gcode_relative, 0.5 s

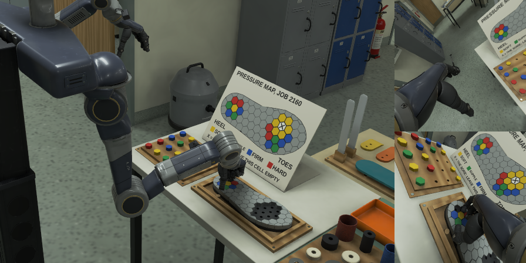R 472 -269 895, 0 0 -100, 83 55 0, 22, tips 16 21 107, 16 73 110, 6 43 74, -10 40 66, -21 40 59. L 474 249 1170, 0 0 -100, -100 0 0, 96, tips 15 12 123, 21 -106 124, 4 -106 125, -13 -107 122, -28 -104 102. Base. Camera -508 -1211 1846, 58 65 -49, 76 -64 6

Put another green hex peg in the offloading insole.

T1 G91 G1 X-27.0 Y97.7 Z2.0 A-0.1 B0.0 C4.3 S21.2
T1 M100 (index) 0.2 -0.2 -1.1
T2 G91 G1 X-0.8 Y0.7 Z0.2
